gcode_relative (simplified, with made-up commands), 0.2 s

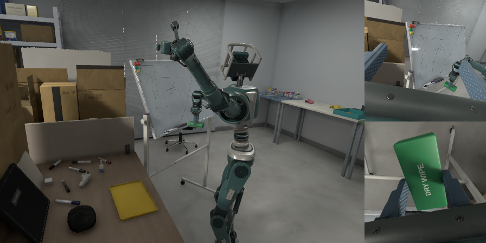R 323 -151 309, 1 0 -100, 9 100 0, 51. L 332 520 826, 49 -87 2, -87 -49 -4, 110. Base. Camera 21 1530 809, 23 -93 -28, -97 -25 4

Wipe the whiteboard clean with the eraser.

T1 G91 G1 X0.0 Y0.0 Z0.0 A0.0 B0.0 C0.0 S40.8
M100 (base) -0.7 -14.2 -2.9
